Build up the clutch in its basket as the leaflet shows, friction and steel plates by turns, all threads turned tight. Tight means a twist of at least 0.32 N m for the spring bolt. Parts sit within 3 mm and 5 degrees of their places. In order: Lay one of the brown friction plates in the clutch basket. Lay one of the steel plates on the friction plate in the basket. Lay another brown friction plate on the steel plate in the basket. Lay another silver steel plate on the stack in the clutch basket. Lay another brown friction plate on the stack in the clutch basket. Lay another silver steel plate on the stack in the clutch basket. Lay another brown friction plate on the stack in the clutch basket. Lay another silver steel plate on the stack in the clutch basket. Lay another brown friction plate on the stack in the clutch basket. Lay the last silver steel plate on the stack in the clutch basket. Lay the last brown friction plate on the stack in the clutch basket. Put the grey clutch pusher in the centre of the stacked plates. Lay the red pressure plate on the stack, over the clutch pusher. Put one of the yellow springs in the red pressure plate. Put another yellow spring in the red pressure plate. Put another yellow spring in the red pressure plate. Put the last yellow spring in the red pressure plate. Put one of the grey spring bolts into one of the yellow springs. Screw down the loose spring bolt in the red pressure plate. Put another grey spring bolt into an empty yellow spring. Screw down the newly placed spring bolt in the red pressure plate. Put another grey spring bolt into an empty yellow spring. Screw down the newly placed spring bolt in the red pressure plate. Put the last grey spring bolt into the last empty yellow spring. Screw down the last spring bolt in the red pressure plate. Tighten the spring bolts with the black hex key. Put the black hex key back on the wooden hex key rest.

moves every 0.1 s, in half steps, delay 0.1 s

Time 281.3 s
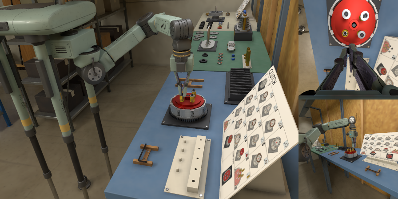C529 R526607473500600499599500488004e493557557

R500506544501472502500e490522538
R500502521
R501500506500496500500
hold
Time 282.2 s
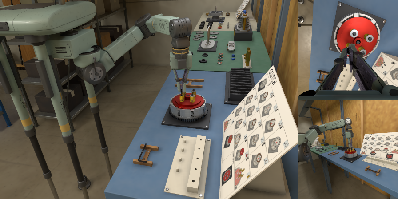C529 R526608479500600499600500501004e492560562

R500510500
R500512500
R500512500
R500512500
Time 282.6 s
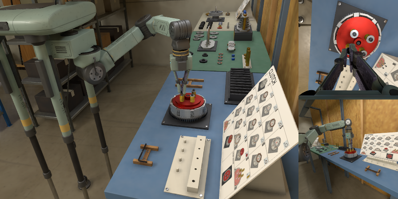C529 R526611479500600499600500501004e492561563

R500510500
R500506500
hold
hold
R500502500500548500500
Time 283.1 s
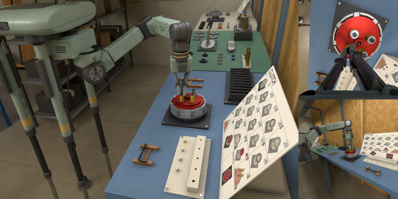C529 R526612479500600499600500501005e492561563

R501502502502598499500
R501502502500620500500e522548499
R501502502500624500500
R501502502500624500500e511526498
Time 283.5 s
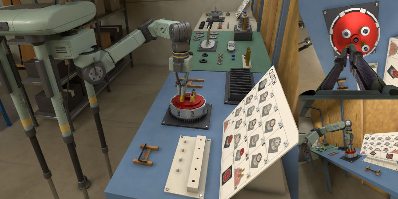C529 R526612479500600500579500439004e496569563

R501502502500620500500e503510498
R503502501500620500500e502504499
R503502501500622500500e502502499
R502502499502622499500e500498500
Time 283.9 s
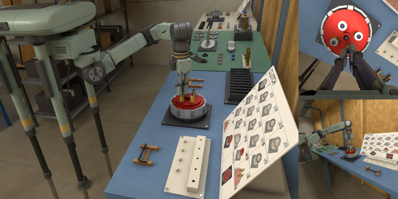C529 R526612479500600500502500400004e496570563

R502502499502620499500e501498497
R502502499500620500500e503508498
R502502499500624500500e500500500
R502502499500622500500e502502499
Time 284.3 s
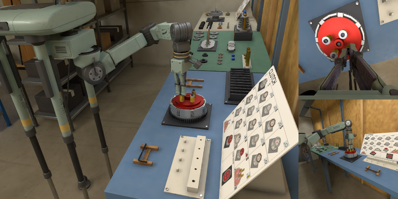C529 R527612479500600500425500434004e497571562

R502502499500622500500e498494501
R501502497500620500500
R499502498500620500500e499496498
R499502498500620500500
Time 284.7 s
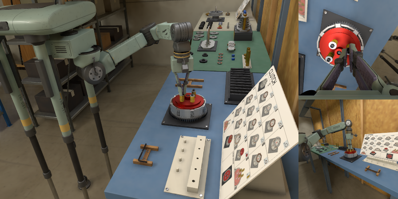C529 R527612479500600500404500528004e497571562

R499502498500622500500e497494499
R499502498500622500500e500500500
R499502498500622500500e498496501
R499502498500622500500e502502499
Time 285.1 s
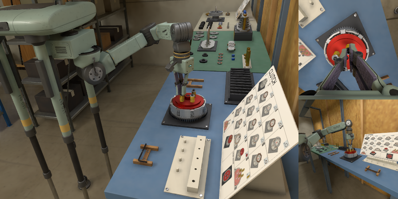C529 R526612479500600500452500588004e497571562

R497502499500620500500e498496501
R498502501500622500500e499502503
R498502501500622500500
R498502501500622500500e503508501
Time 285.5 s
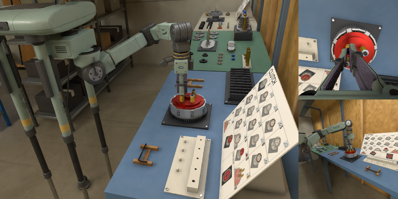C529 R526612479500600500536500593004e498572562

R498502501500606500510e497494502
R500500500500524500509
R502500499500432500500
R502500499500386500500
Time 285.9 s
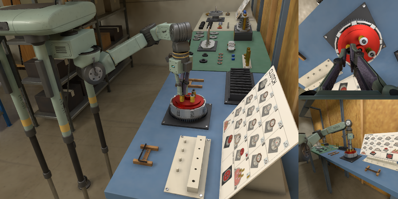C529 R526612479500600500571500571014e496569562

R500498500500380500500
R502498499500378500500e487468501
R503498501500378500500e493484500
R503500501500380500500e497496502
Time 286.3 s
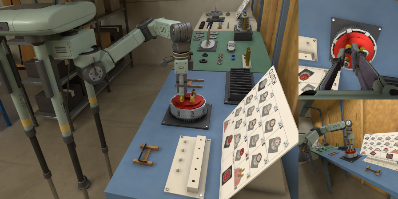C529 R526612478500600500491500600015e494562562

R503500501500380500500e498498501
R501500502500378500500e498496501
R501500502500378500500e498498501
R501500502499378498500e501506502
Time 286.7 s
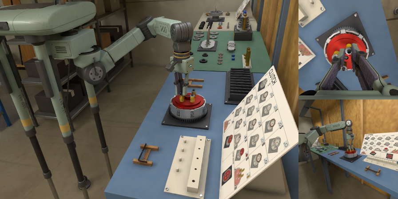C529 R527612479500600500417500556015e493562562

R501500502499378498500e498500504
R499500503500380500500e499502503
R499500503500378500500e498496501
R498500501500378500500e501504502
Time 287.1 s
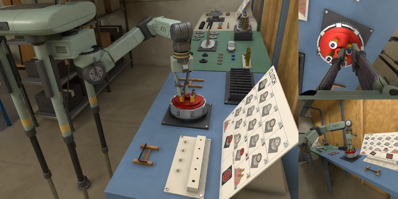C529 R527612479500600500404500472015e493562562

R498500501500380500500e497496502
R498500501498380501500e501504502
R498500501500378500500e499500503
R498500501500380500500e500502500
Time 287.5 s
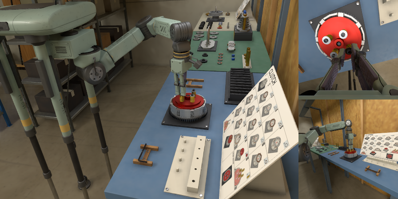C529 R526611479500600500461500408015e493562563

R497500499500380500500e497496499
R499500498500378500500e500500500
R499500498500380500500e503504501
R499502498500378500500e500500500
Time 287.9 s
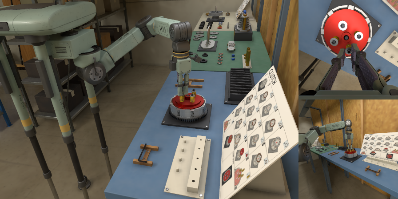C529 R526612479500600500556500417015e493562563

R499502498500378500500e500500500
R499502498500380500500e499496498
R499502498500386500500
R500500500500428500500
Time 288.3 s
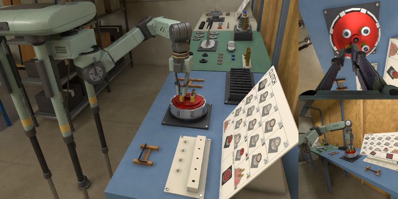C529 R526612479500600500598500480015e492560562

hold
R500500500498496501500
hold
R500500500500508500491
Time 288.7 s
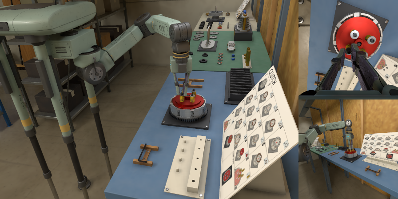C529 R526612479500600500600500501015e491559562

R500500500500550500500
R501500502500594500500e520542502
R501502502500618500500
R501502502500620500500
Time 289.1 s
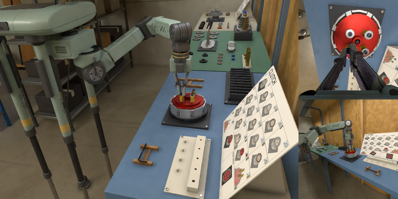C529 R526612479500600500585500447006e494565563

R501502502500620500500
R501502502500622500500e507518500
R501502502500624500500
R501502502500622500500e502504499
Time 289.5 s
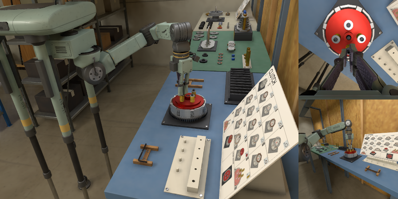C529 R526612479500600500525500403005e497571563

R503502501500622500500e500500500
R502502499500622500500e497492499
R502502499502622499500e501498497
R502502499502622499500e503506498
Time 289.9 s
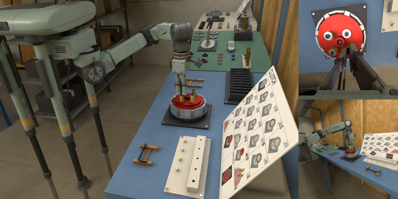C529 R526612479500600500440500420005e497570562

R502502499500620500500e500500500
R502502499500622500500e500500500
R502502499500620500500e500498500
R501502497500622500500
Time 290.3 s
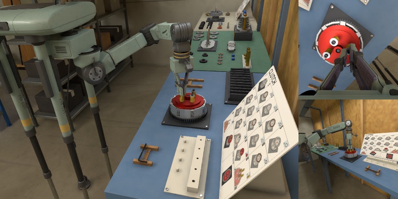C529 R527612479500600500400500495005e497570562

R499502498500620500500e499496498
R499502498500620500500
R499502498500622500500e498496501
R499502498500620500500e500500500
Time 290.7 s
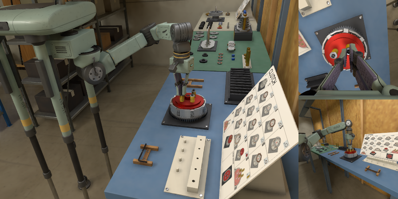C529 R526612479500600500433500574005e497571562

R499502498500624500500e497492502
R497502499500622500500e500502500
R498502501500620500500e501506502
R498502501500620500500e501506502
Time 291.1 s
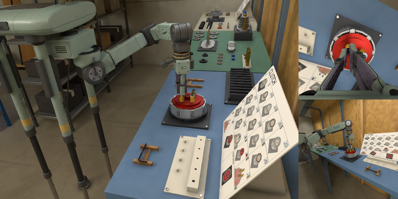C529 R526612479500600500515500599005e497571562

R498502501500622500500
R498502501500604500509e508522498
R500500500500522500500
R500500500500434500500
